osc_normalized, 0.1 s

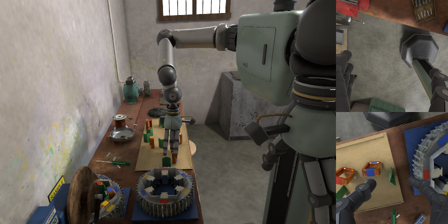R 387 -167 138, 2 4 -100, 32 95 5, 53, tips 0 -36 145, 23 103 129, 0 35 147, -23 99 132. L 303 451 399, 0 0 -100, 0 -100 0, 126, tips 0 76 145, 23 -74 147, 0 -74 147, -23 -74 147. Base. Camera 529 684 649, -13 -92 -38, -99 16 -4

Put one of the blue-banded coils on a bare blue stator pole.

[-0.017, -0.086, -0.041, -0.012, -0.006, -0.021, 0.15, 0.000, 0.000, 0.000, 0.000, 0.000, 0.000, 0.000, 0.000, 0.000, 0.000, 0.000, 0.000, -0.001, -0.002, 0.001, 0.000, 0.000, 0.000, -1.00, 0.000, 0.000, 0.000, 0.000, 0.000, 0.000, 0.000, 0.000, 0.000, 0.000, 0.000, 0.000, 0.000, 0.000, 0.000]
